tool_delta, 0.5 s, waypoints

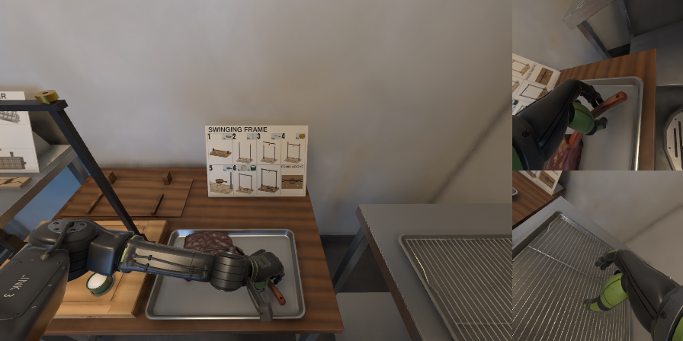R 576 405 74, 0 100 0, 9 0 100, 75, tips 15 2 124, 24 92 125, 6 92 126, -10 41 66, -22 39 59. L 33 636 255, 0 100 0, -79 0 -61, 27, tips 15 -25 124, 24 -68 125, 7 -67 125, -10 -40 66, -22 -39 60. Base. Head 0 41. Camera 1436, 0 65 76, 100 0 0

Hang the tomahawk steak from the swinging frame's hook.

R500500500500500500501t500500500i500500500m500500500r500500500l500500500 L500500500500500500484t500491500i500510500m500505500r500500500l501500499 B500500500
